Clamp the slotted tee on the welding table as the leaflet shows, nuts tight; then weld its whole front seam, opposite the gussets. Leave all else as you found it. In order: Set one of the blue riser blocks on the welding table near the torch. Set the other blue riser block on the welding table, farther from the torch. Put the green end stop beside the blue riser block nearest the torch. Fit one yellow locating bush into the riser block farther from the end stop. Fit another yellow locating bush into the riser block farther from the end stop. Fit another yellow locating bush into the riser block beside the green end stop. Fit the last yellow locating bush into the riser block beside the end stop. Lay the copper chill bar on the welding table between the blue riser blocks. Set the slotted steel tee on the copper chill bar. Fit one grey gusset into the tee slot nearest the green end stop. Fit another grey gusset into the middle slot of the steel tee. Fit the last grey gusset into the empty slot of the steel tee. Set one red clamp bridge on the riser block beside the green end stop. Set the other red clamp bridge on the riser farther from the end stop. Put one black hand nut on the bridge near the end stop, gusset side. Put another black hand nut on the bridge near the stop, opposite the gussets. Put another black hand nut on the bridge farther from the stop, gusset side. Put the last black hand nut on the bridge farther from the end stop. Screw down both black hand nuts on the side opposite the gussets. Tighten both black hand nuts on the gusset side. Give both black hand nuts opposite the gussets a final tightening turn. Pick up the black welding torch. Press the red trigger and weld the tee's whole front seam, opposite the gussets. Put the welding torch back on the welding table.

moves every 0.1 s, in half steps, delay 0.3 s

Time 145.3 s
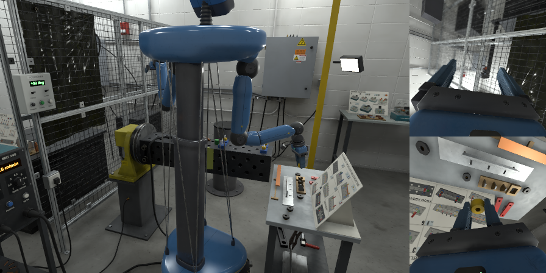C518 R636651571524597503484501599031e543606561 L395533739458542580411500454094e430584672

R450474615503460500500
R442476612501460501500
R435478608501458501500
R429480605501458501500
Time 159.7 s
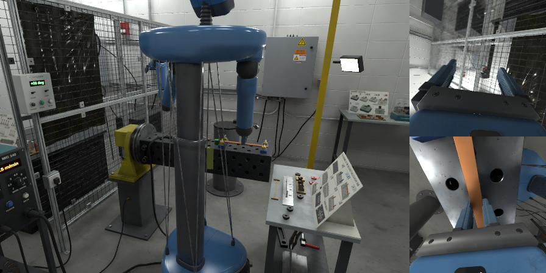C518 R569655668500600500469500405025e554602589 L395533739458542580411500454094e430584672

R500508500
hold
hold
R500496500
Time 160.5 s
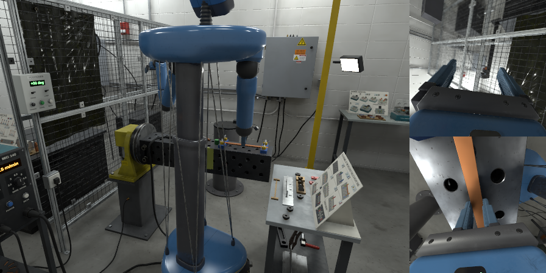C518 R568657668500600500469500405025e554602589 L395533739458542580411500454094e430584672

hold
R500500500500500500511
hold
hold
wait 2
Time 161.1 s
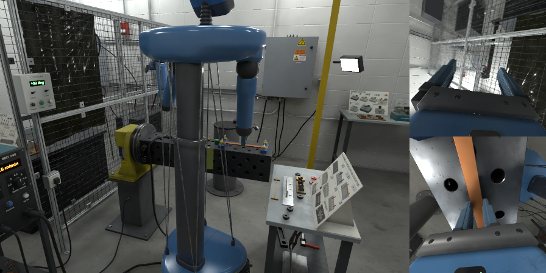C518 R568657668500600500469500405025e554602589 L395533739458542580411500454094e430584672

hold
R501482499500500500492
R503452500
R520430495500508500500
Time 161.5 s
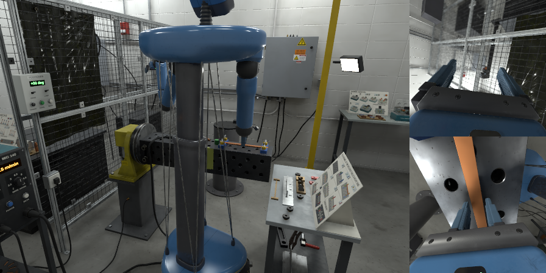C518 R568657668500600500469500405036e554602589 L395533739458542580411500454094e430584672

R548424481499520501500
R577434467500530500500
R597452459504538499500
R605472451506544497500
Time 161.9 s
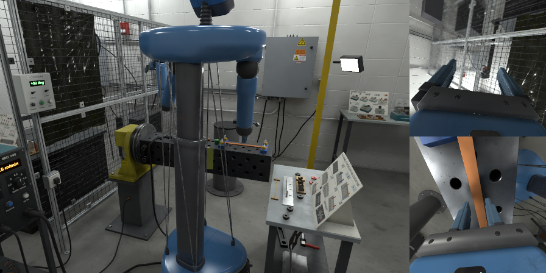C518 R570648668500600501467501406029e555602590 L394533739458542580411500454094e430584672

R604484441506544497500
R597492431504546499500
R590500421501546499500
R582506412499546499500
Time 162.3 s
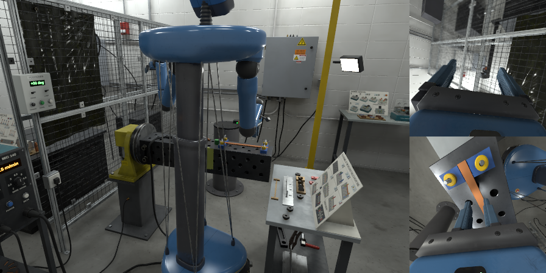C518 R590637659501600503442503418028e560603587 L395533739458542580411500454094e430584672

R575512405497546500500
R564518399497546503500
R554524392496548504500
R544530390494548503500
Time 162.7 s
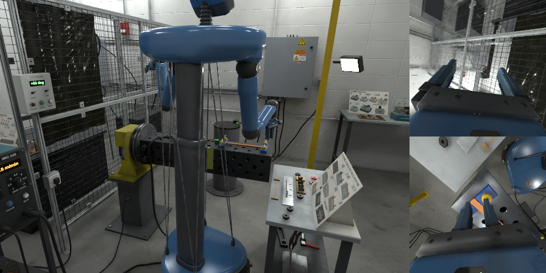C518 R608636645503600505421505439028e563604579 L395533739458542580411500454094e430584672

R536536387494546503500
R530542390496546504500
R526552394497548503500
R520566400497546500500
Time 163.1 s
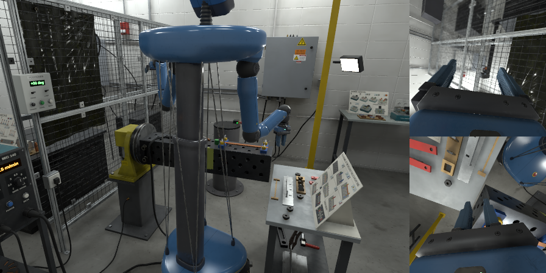C518 R622642620501600502403502475028e561605571 L395533739458542580411500454094e430584672

R510578407499540499500
R501586421499534499500
R491592439497526500500
R485586459497518500500
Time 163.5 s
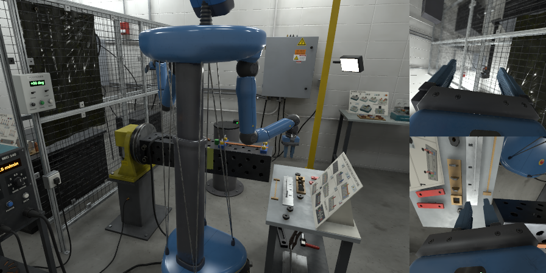C518 R627651600499600501400499505028e556606565 L395533739458542580411500454094e430584672

R485574476499510499500
R489548489
R493520496
R497504500
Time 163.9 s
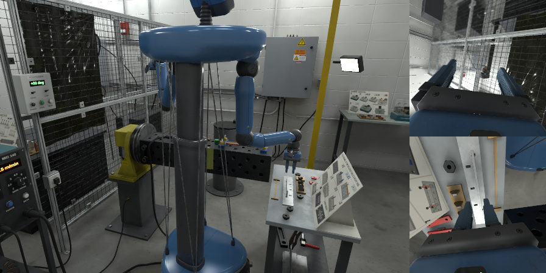C518 R627672583499600500404499530028e550607562 L395533739458542580411500454094e430584672

hold
hold
R501522501
R503544503
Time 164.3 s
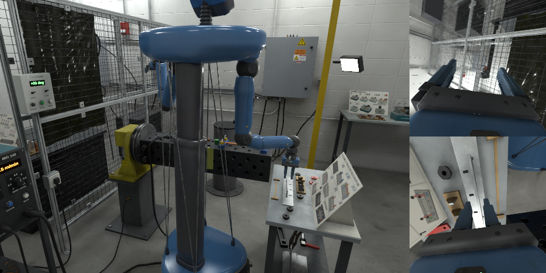C518 R625678582499600500405500531028e549607562 L395533739458542580411500454094e430584672

R501550501
R500546500
R500536500
R500524500
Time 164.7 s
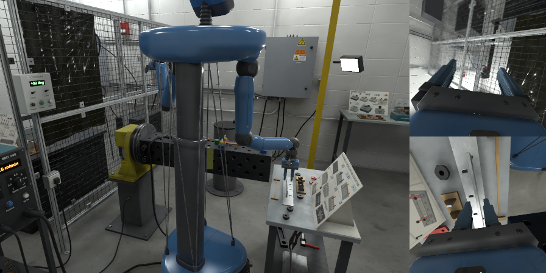C518 R625681582500600500405500531028e550607562 L394533739458542580411500454094e430584672

R500512500
hold
hold
R500500500501500499472
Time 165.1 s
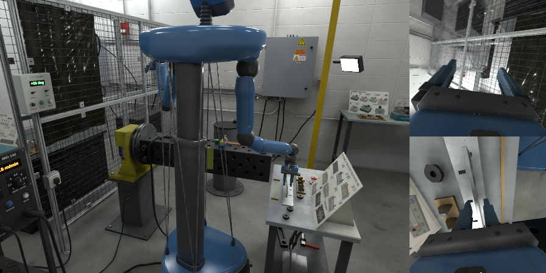C518 R625691582499600500405500531028e553607563 L395533739458542580411500454094e430584672

hold
hold
hold
hold
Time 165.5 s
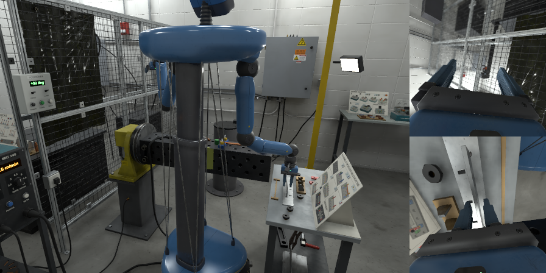C518 R625692582500600500405500531028e552607563 L395533739458542580411500454094e430584672

hold
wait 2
R501468499
R501434499
R510400504
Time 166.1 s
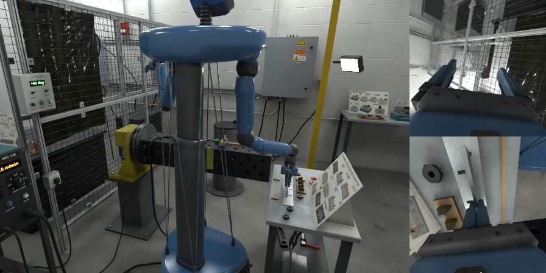C518 R625692582500600500405500531006e552607563 L395533739458542580411500454094e430584672

R508378511500496497500
R503370520500492497500
R493374527500486497500
R480384536501478499500
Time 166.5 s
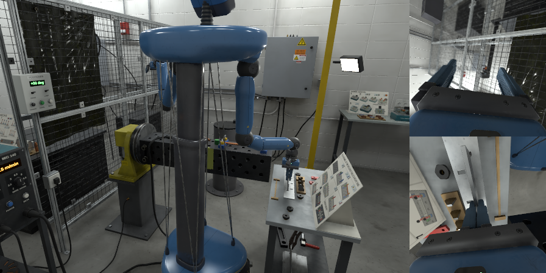C518 R626678583499600500405499531006e550607562 L395532739458542580411500454094e430584672

R471390548501472499500
R472398563504466493500
R478408577506462486500
R477420592509456483500
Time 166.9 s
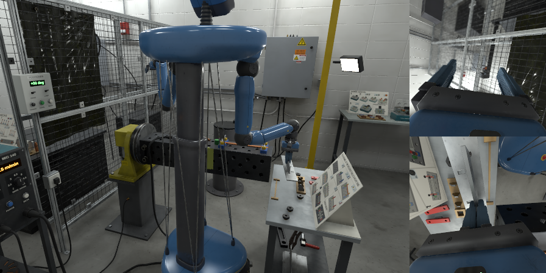C518 R624656588499600500402500520006e549607562 L395533739458542580411500454094e430584672

R476430601512452483500
R467442604510450485500
R457450605509450486500
R447460607507450490500
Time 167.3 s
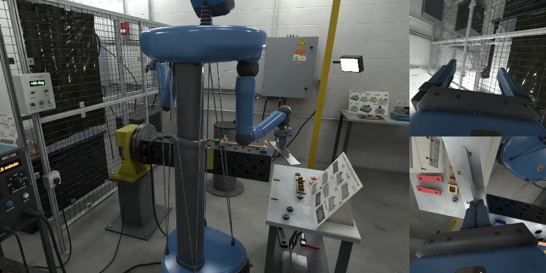C518 R617636607508600505401508486006e550607562 L395533739458542580411500454094e430584672

R440468602507450493500
R432476599504450496500
R426482594503452497500
R421488591500454497500
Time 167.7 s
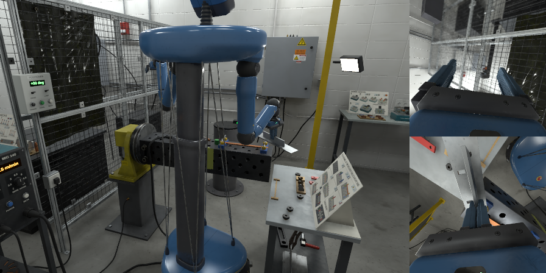C518 R608629629512598513414517451006e553607566 L395533739458542580411500454094e430584672

R417492586497454500500
R414498581496456501500
R411506575493458501500
R416516565489462503500
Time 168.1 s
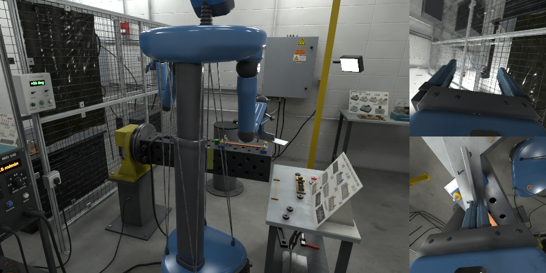C518 R591629649508599515437517424006e555606574 L395533739458542580411500454094e430584672

R426524553486468505500
R451530528486480505500
R477530505489492503500
R492514497
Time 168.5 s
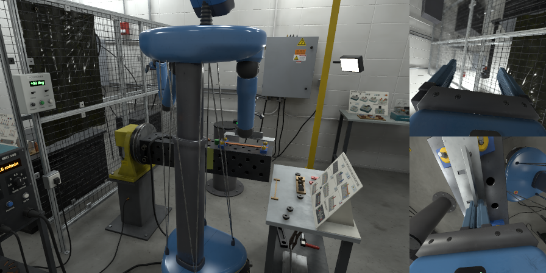C518 R573635664502600507463507407006e555603585 L395533740458542580411500454094e430584672

R497494497
hold
hold
hold
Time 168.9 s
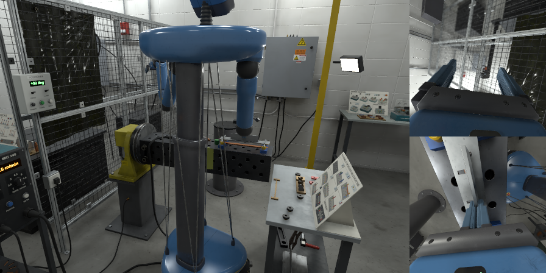C518 R569642666500600500469500405006e554602590 L395533740458542580411500454094e430584672

hold
hold
R497488500
hold
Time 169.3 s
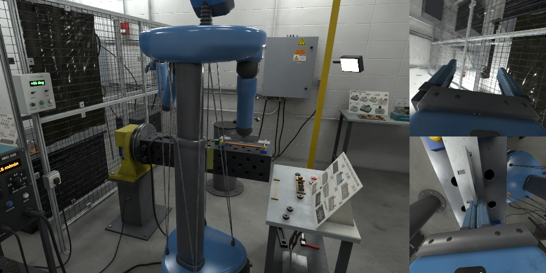C518 R569641666500600500469500405006e554602590 L395533740458542580411500454094e430584672

hold
hold
R497490500
R494492500
R493496498
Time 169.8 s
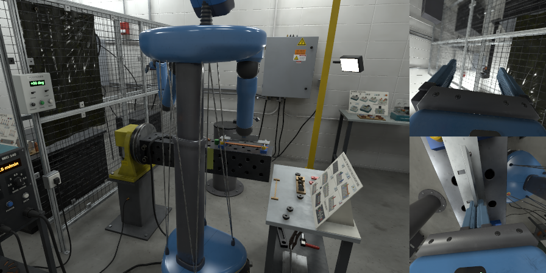C518 R568641666500600500469500405006e554602590 L395533740458542580411500454094e430584672

R496500496
R497500497
R500500500
R500500500
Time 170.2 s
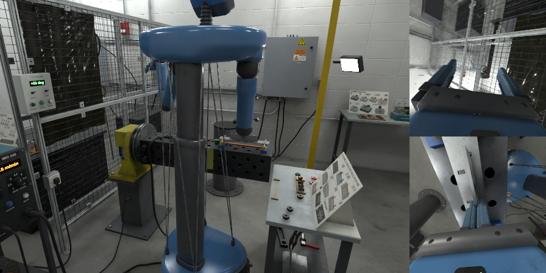C518 R567642666500600500469500405006e554602590 L395533740458542580411500454094e430584672

R499500499
R499500499
R499500499
R499500499
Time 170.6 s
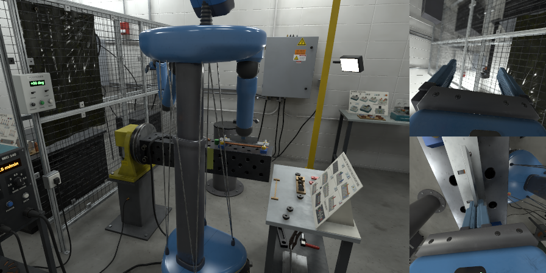C518 R567644666500600500469500405006e554602589 L395533740458542580411500454094e430584672

R499500499
R500500497
R500500497
R499502499
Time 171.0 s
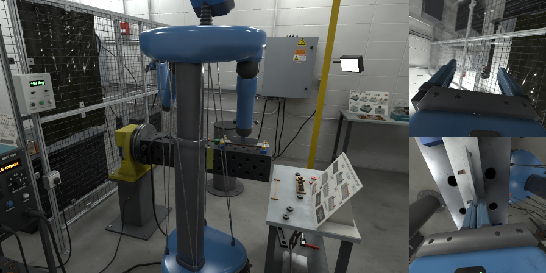C518 R567647666500600500469500405006e554603589 L395533740458542580411500454094e430584672

R499500499
R499498499
R499490499
hold
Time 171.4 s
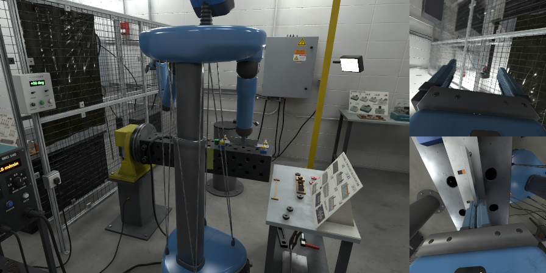C518 R568649666500600500469500405006e554603588 L395533740458542580411500454094e430584672

hold
hold
hold
hold
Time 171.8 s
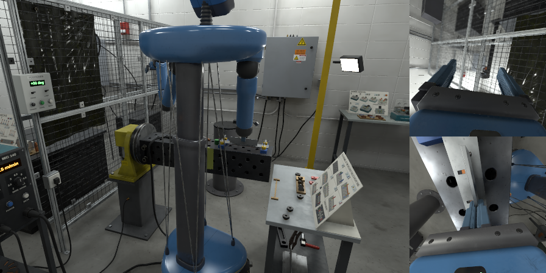C518 R567649666500600500469500405006e554603588 L395533740458542580411500454094e430584672

R500498500500500500511
hold
hold
hold
hold
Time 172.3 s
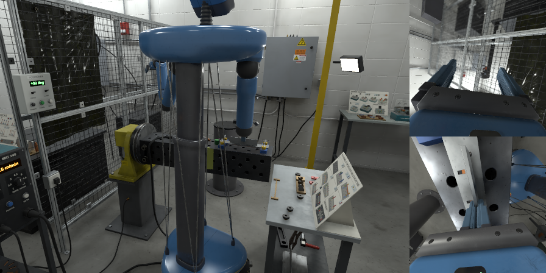C518 R567649666500600500469500405006e554603588 L395533739458542580411500454094e430584672

hold
R500482497
R500450497
R513426510506506500511
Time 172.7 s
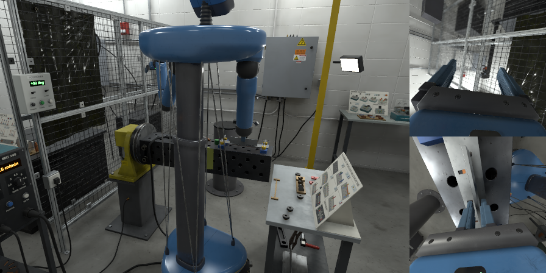C518 R567648666500600500469500405017e554603589 L395533739458542580411500454094e430584672

R536422532514520497500
R567438526517540497500
R599466502511560500500
R612492472503572503500
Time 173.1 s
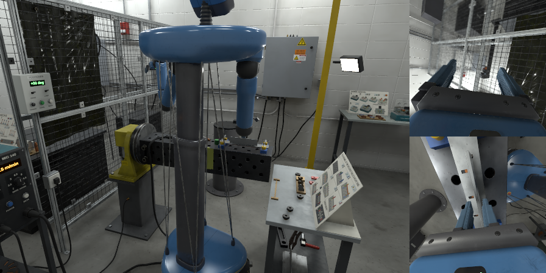C518 R569639667500600502467502406028e555602590 L394533739458542580411500454094e430584672

R612508452499578504500
R604520438494578506500
R596528429493576507500
R589532422493576507500
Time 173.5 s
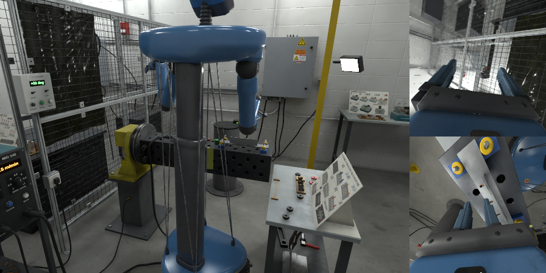C518 R588630668503600510432509427028e560601592 L394533739458542580411500454094e430584672

R582534415491576506500
R579538412493576504500
R578540413496576501500
R576542412497578500500
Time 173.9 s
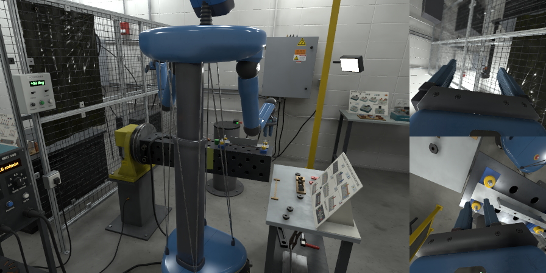C518 R610636653501600504402502478028e566601587 L395533739458542580411500454094e430584672

R571546409499578499500
R562548406499576499500
R555548405499576499500
R548550400500576500500
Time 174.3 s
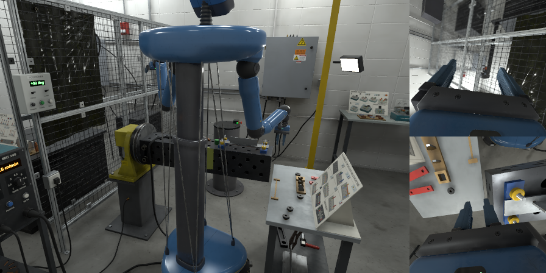C518 R625644636499600500404499529028e570602581 L395533739458542580411500454094e430584672

R541550396500576500500
R533552396499576499500
R523556394499574499500
R514558397499572499500
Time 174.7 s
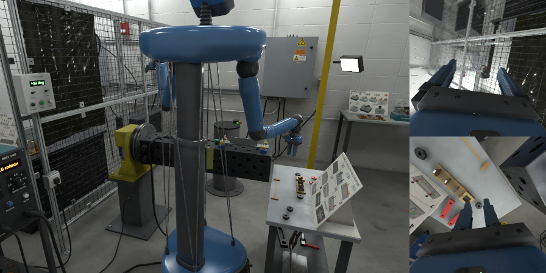C518 R638654615499600500437500577028e570603574 L395533739458542580411500454094e430584672

R507556401499570499500
R500554417499558499500
R497548439499544499500
R496532465499526499500
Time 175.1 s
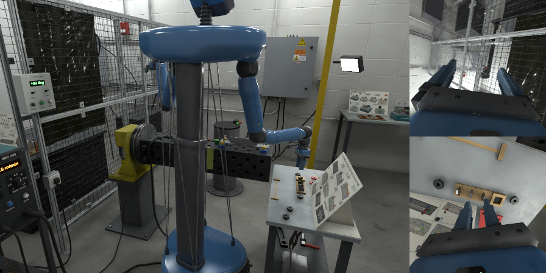C518 R645668590499600500496499600028e569604567 L395533739458542580411500454094e430584672

R497514486499510499500
hold
hold
hold
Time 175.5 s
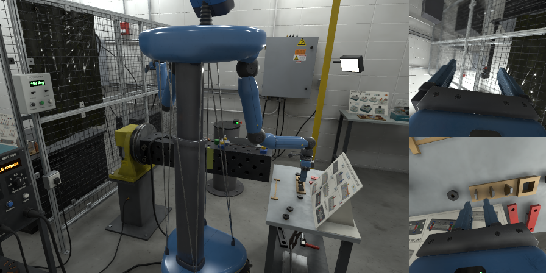C518 R645678576500600500531500595028e567605564 L395533739458542580411500454094e430584672

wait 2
R501500499
hold
R501500499
hold
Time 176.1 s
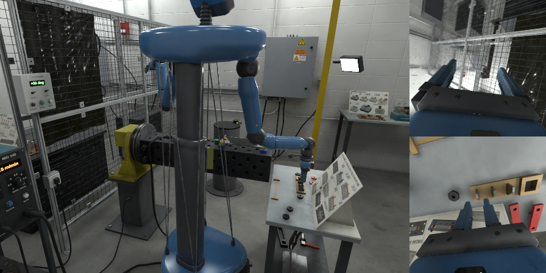C518 R645678575500600500531500595028e567605564 L395533739458542580411500454094e430584672

hold
R499520501
R499542501501500501500
R499546501
R500540500
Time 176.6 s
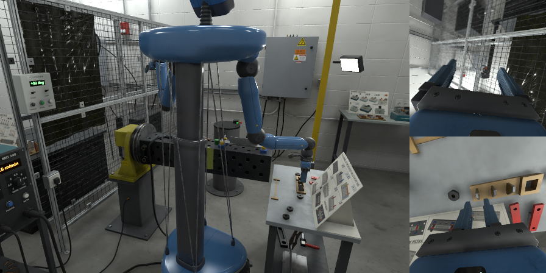C518 R645678575500600500531500595028e567605564 L395533739458542580411500454094e430584672

R500532500
R500522500
R500510500
hold
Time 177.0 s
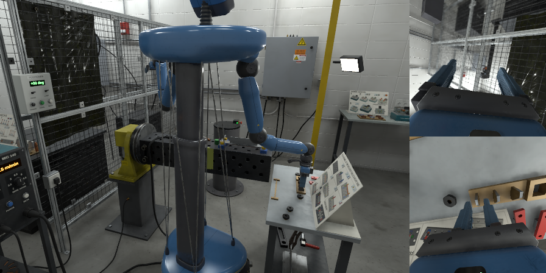C518 R645688575499600500531500595028e570604565 L395533739458542580411500454094e430584672

R500500500
R500500500500500500472
hold
hold
hold
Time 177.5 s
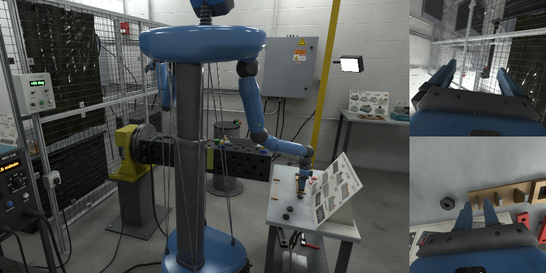C518 R645691575500600500531500595028e571604565 L394533739458542580411500454094e430584672

hold
hold
hold
hold
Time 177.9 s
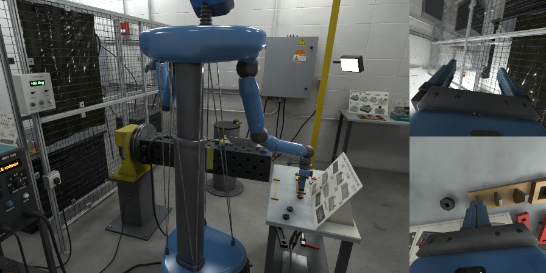C518 R645691575500600500531500595006e571604565 L395533739458542580411500454094e430584672

R503470500
R508438503
R518414513500496500500
R524402524500492500500
R522398543499488501500
